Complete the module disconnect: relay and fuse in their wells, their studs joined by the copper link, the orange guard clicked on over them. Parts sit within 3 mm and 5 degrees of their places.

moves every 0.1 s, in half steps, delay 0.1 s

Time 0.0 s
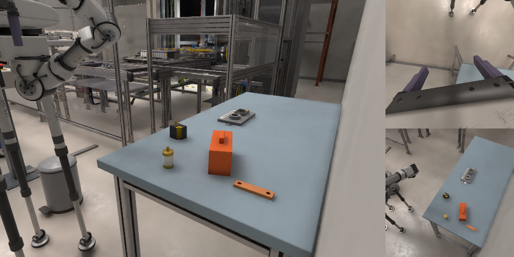C521 R378502401499600500519500598110e423488465

hold
B504500500
B515499500
B530497500
B544496500
B554496500
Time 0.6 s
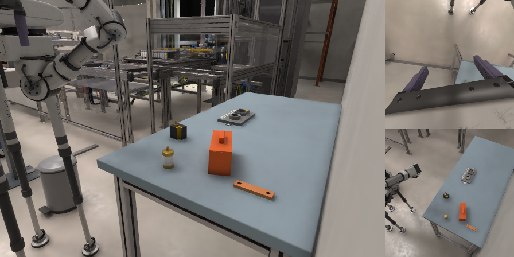C521 R386501398499600500519500598110e429488463

B559495500
B558495499
B554496499
B545497500
B533497500
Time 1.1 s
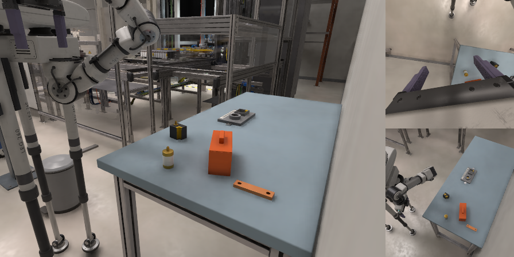C521 R413502391499600500519500598110e458488455

B518498500
hold
hold
hold
hold
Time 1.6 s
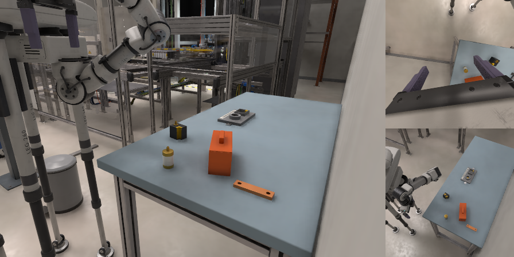C521 R421501389499600500519500598110e467488453

hold
hold
hold
R517514516500492500462
R537528535500486500500
R552542552500480500500
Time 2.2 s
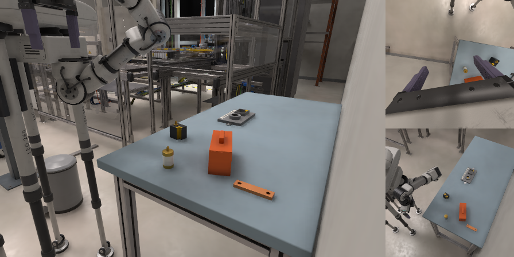C521 R422502389499600500518500598110e468488454

R560550561500474500500
R564554566500472500500e516546598
R567554566502472499500e495528614
R567554566502472499500e475514624
R567552566500472500500e467516617
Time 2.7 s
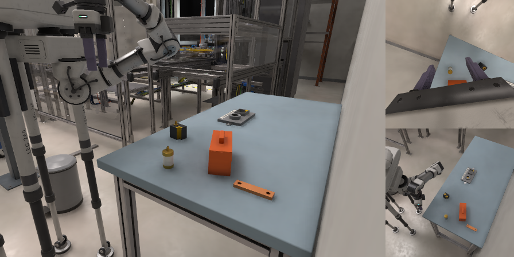C521 R439516405499600499493501600072e472499479

R566552565500472500500e460518609
R566554565502472499500e456518600
R565554567502472499500e458526588
R567552566500472500500e449516583
R567554566500472500500e449518575
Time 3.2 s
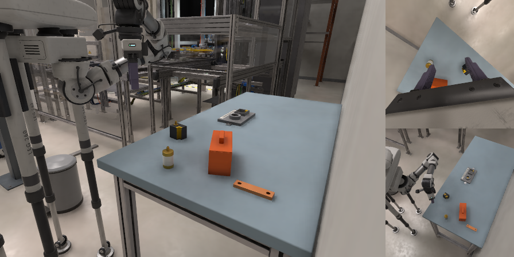C521 R457531423500600500467500594072e462505508

R566552565502472499500e457524564
R566554565501472497500e450512556
R566554565501472497500e451508549
R564552566500472500500e463522542
R564554561500472500500e475532534
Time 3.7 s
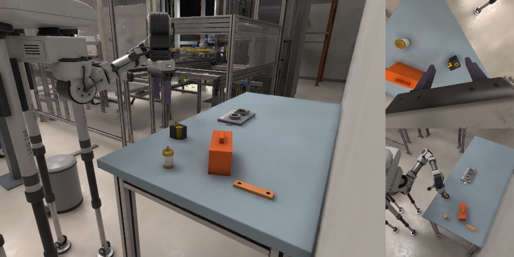C521 R475546441500600500444500583072e449509525

R550560548501474497500
R530562532501478497500
R515550515500486500500
R505532504500494500500
R499514498
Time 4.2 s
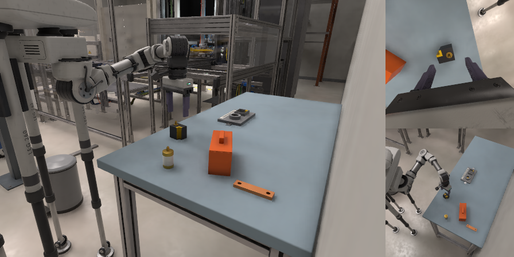C521 R486561452500600500427500569072e444517531

R499504498
hold
R500500500
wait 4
R501512493500498500500
R501524486
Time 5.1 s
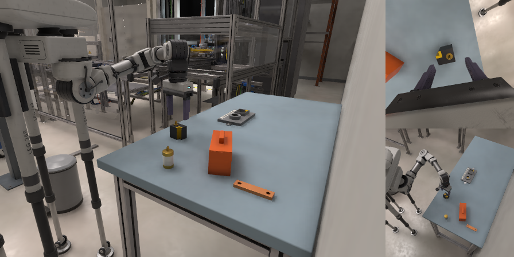C521 R486563452500600500427500568072e444518531

R502530483500496500500
R503532485
R503534492
R499534498
R500528500
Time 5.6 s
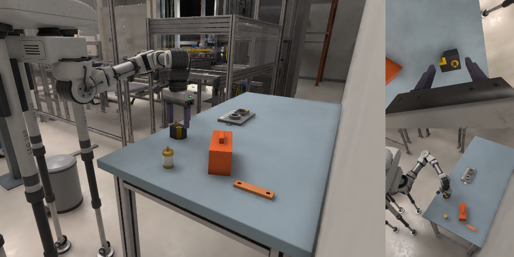C521 R487571449500600500425500566072e447521530

R500520500
R500510500
hold
hold
R500500500500500500460
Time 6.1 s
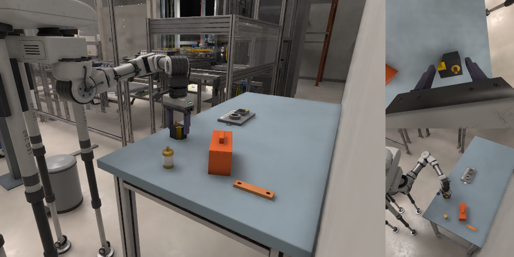C521 R487575449500600500425500567072e448523530

R500500500500500500460
R500500500500500500460
hold
hold
R500500500500500500460
R500500500500500500490
R500500500500500500490
R500500500500500500490
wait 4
R504472503500484500500
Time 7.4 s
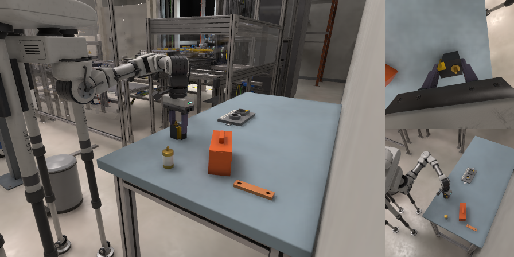C521 R487575449500600500425500567049e448523530

R512446510500466500500
R532432531500452500500
R552434552500444500500
R569454566500446500500
R576476571502452499500
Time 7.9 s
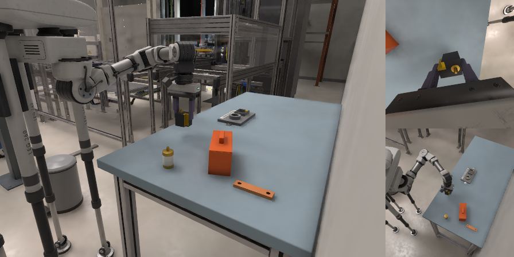C521 R493563455500600500408500539049e444516530

R579490573501454497500
R580496575501456497500
R580498578502456499500
R580500578502456499500
R580500575501456497500
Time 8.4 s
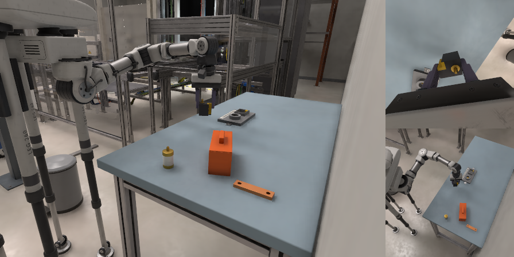C521 R514559475500600500400500496049e444514530

R580498575501454497500
R581498577502454499500
R581498577502456499500
R580498575501456497500
R580500575501456497500
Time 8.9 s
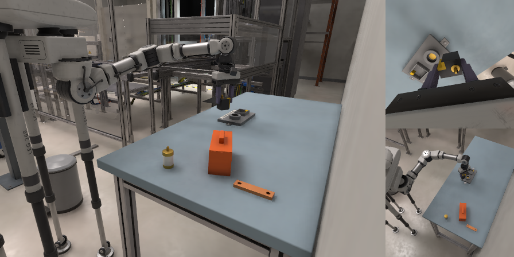C521 R536559496499600500411499455049e451514524

R579500572502462499500
R576502566502468499500
R560508554502468499500
R547514543502466499500
R536516533504470498500
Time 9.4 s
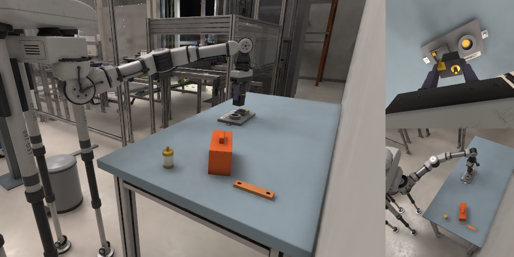C521 R555560514499600499432499426049e467518508

R520520517504480498500
R507520505502490499500
R502512499
hold
hold
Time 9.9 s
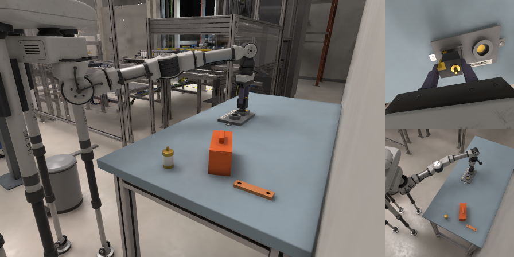C521 R560565519500600500446500416049e473522498

hold
hold
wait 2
R496500493
R493504486500498500500
R493510490
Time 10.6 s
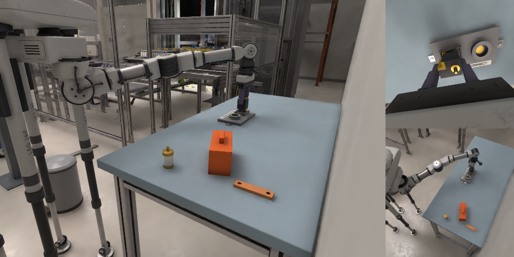C521 R560566517500600500446500416049e473522500

R496516497
R500520500
R500520500
R500516500
R500514500
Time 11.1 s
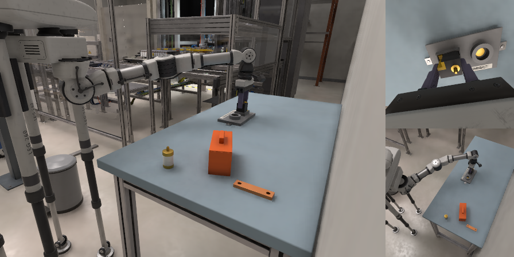C521 R559570516500600500446500416049e470523504

hold
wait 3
R500500500500500500516
hold
hold
hold
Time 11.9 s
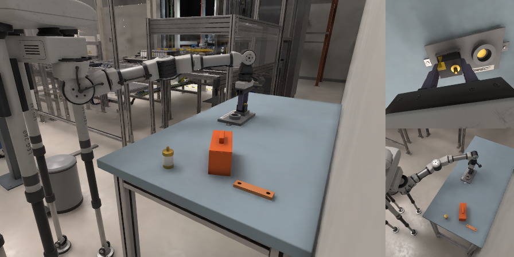C521 R559572516500600500446500416049e470524505

hold
hold
hold
hold
R500472500
R497444495
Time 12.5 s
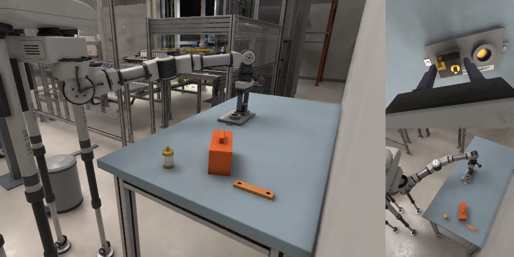C521 R559572517500600500446500416065e470524505

R483432477
R469440455500500500489
R456462433500498500500
R445488414
R440500407
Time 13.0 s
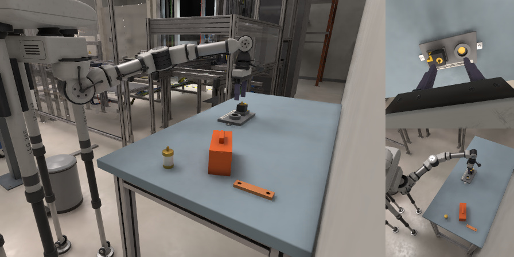C521 R552558505501600501447501415063e464516510

R439502406
R441502405
R441502405
R440500407
R439502406498498501500
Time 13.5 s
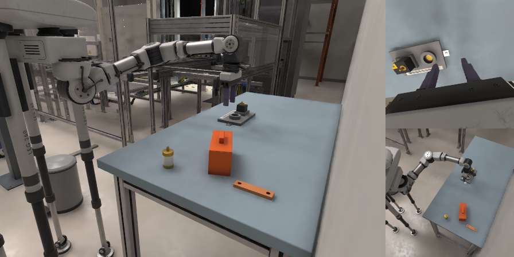C521 R536558480500600501447501415054e456512519

R441502405
R441500405
R442500406
R442502406
R442502406
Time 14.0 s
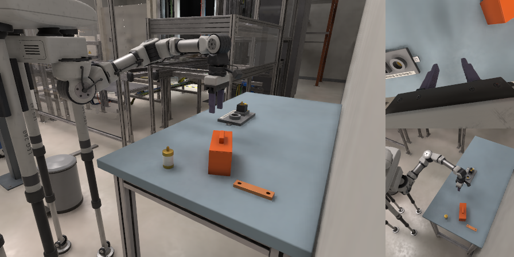C521 R520558455500600501448501415054e455508518

R440500407
R440500407e529512473
R442500408498498501500e535518468
R442500408
R440500407
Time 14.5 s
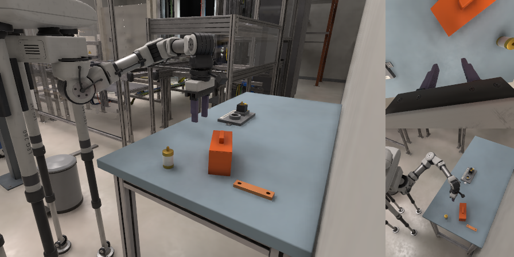C521 R504558430500600500448500414054e461508510

R442500406e530490446
R442500408e539514441
R442504408e541518436
R443510410e532506433
R451520424e525500440
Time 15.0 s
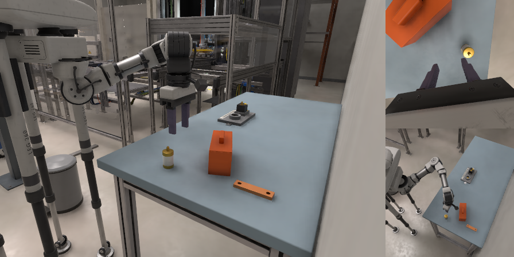C521 R488558405500600500448500414054e470508495

R462532441499498498500
R480536467
R492530489498500501500
R500516500
hold
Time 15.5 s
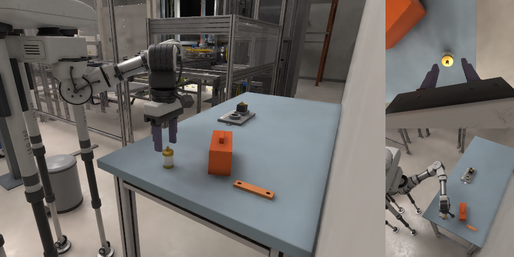C521 R481566394500600500449500414054e475509484

hold
hold
R505512504
R507526510
R506536506
R501536502
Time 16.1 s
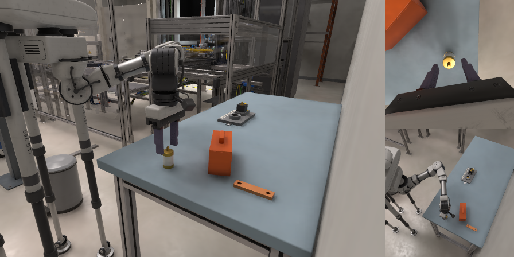C521 R482568395500600500449500414054e475511485

R500530500
R500520500
R500510500
hold
hold
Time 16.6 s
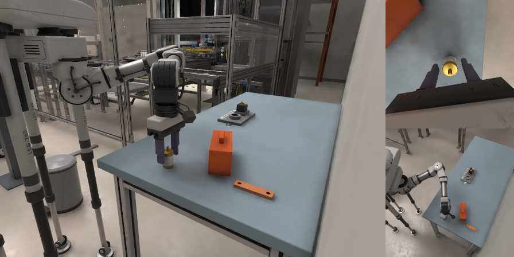C521 R482575395500600500449500414054e476514486

hold
R500500500500500500460
R500500500500500500460
R500500500500500500460
R500500500500500500460
R500500500500500500468
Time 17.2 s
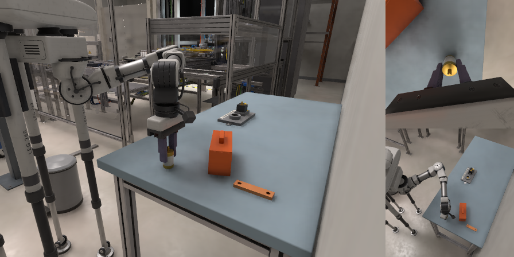C521 R482576395500600500449500414031e476514486

hold
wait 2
R503474505
R507448514
R523436535
R537438557
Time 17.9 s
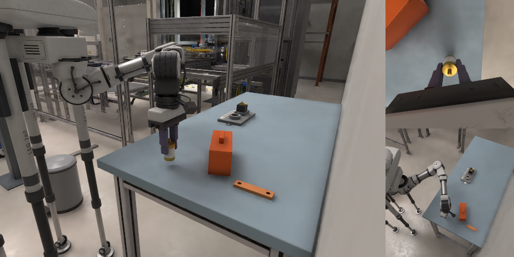C521 R484569398500600500449500414031e475511487

R549456576500502500500
R554476585
R556490588
R557496590e474518557
R558500589e475520552
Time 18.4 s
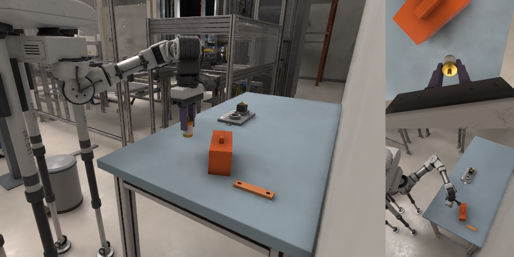C521 R497560419500600499448500414031e467510503

R558500589503500501500e476516544
R557500590
R557500590502502499500
R558500589
R557498590
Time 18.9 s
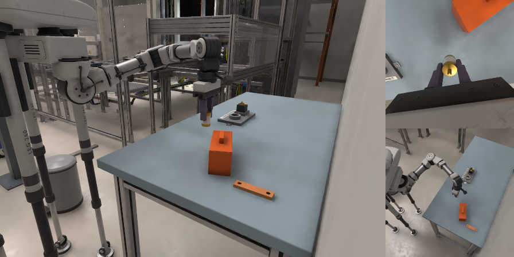C521 R513560444500600500447500415031e461514515

R557498590
R557500590
R558500589
R558498589
R557498590
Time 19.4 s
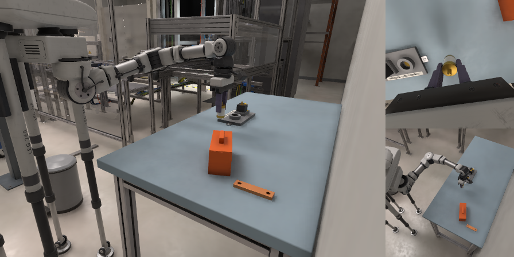C521 R529560468500600500447500415031e457517520

R557500590500502500500
R558500589
R557502587
R550510578
R539520561502500499500
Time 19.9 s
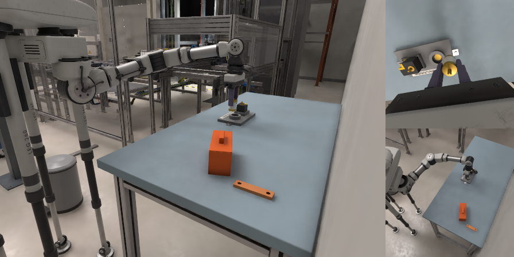C521 R544561492499600499447499415031e459519519

R524524533
R510522511
R503512501
R500504500
hold
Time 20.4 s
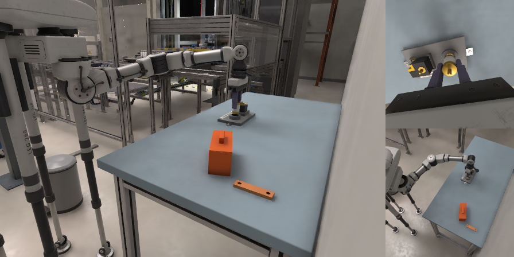C521 R548566499500600500447500416031e461522517

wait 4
R498502501
R496504502
R496510502
R498516501
R500520500
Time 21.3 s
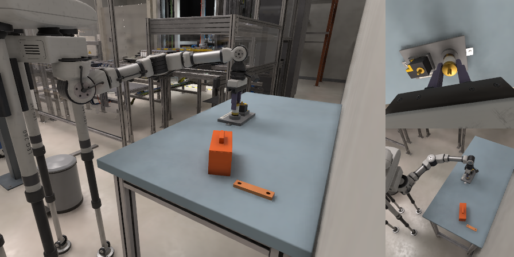C521 R548568499500600500447500415031e460522518

R500520500
R500518500
R500514500
R499508498
hold
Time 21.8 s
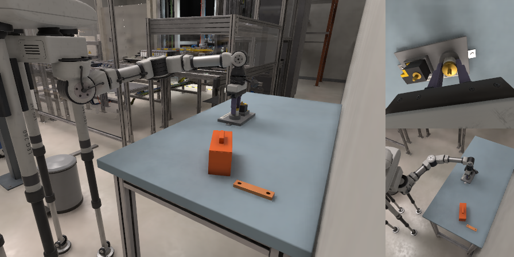C521 R548572499500600500447500415031e460525519

hold
R500502500500500500516
hold
hold
hold
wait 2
